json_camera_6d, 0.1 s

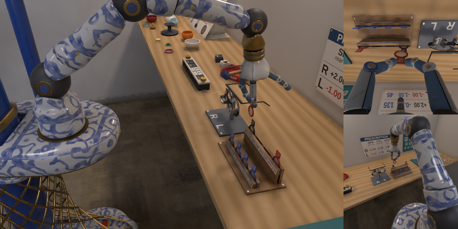R 265 -45 939, 17 81 56, 31 -58 75, 81, tips 0 -18 147, 14 9 146, -96 55 128. Camera 680, -2 -84 -55
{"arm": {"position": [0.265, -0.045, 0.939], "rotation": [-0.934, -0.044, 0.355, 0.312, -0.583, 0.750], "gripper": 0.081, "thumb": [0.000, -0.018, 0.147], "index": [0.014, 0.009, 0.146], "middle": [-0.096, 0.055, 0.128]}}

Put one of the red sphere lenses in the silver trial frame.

{"arm": {"position": [0.248, -0.073, 0.979], "rotation": [-0.933, -0.029, 0.358, 0.302, -0.600, 0.741], "gripper": 0.067, "thumb": [0.000, -0.012, 0.144], "index": [0.008, 0.000, 0.141], "middle": [-0.097, 0.056, 0.127]}}
